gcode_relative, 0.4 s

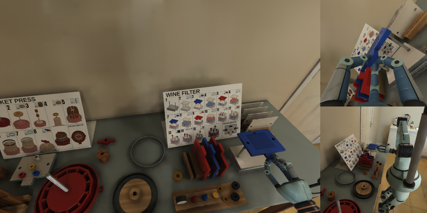R 262 -285 1002, 100 1 5, 5 0 -100, 6, tips 0 -15 145, 5 7 142, -5 7 143. Base. Head -9 44. Camera 52 197 1561, 71 -11 -69, -15 -99 0

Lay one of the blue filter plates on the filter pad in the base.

G91 G1 X-0.1 Y-0.4 Z-8.3 A0.0 B-0.2 C0.0 S24.2
